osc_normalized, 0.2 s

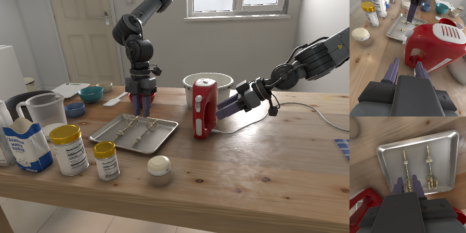R 467 -403 96, 13 0 -99, -1 -100 0, 26. L 415 -138 118, 13 -82 -56, -99 -15 0, 46. Base. Camera 1111 22 454, -81 -38 -45, -40 92 -5

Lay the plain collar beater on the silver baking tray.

[0.003, -0.004, 0.151, 0.000, 0.000, 0.000, 0.45, -0.025, 0.148, 0.105, 0.000, 0.000, 0.000, 0.02, 0.000, 0.000, 0.000]
